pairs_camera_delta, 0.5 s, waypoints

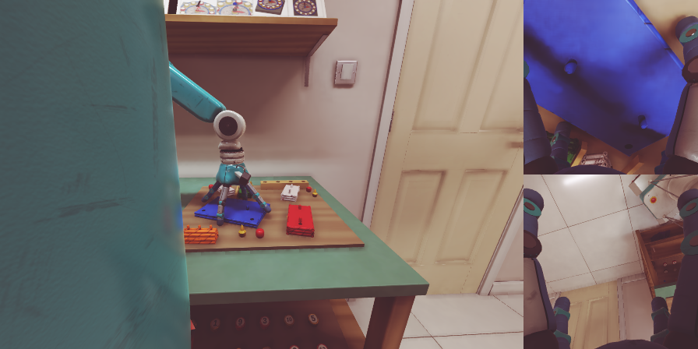R 367 -111 -374, 0 96 27, -51 -24 83, 126, tips 0 -73 123, 72 0 123, 0 72 123, -72 0 123. L -74 90 473, 0 96 27, -32 25 -91, 126, tips 0 71 123, 95 0 110, 0 -70 123, -95 0 110. Base. Head 60 16. Camera 1038, 0 -96 -27

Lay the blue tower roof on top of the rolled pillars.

R: position x=+0 y=+0 z=+0 | L: position x=+0 y=+0 z=+0 rotation rx=+0.1 ry=+0.4 rz=+0.0 grip=-19 thumb thumb_x=+0 thumb_y=-10 thumb_z=+0 index index_x=+2 index_y=+0 index_z=-2 middle middle_x=+0 middle_y=+12 middle_z=+0 ring ring_x=-2 ring_y=+0 ring_z=-2 | base forward=+0 left=+0 turn_left=+0.0 | head pan=-0.1 tilt=+0.0
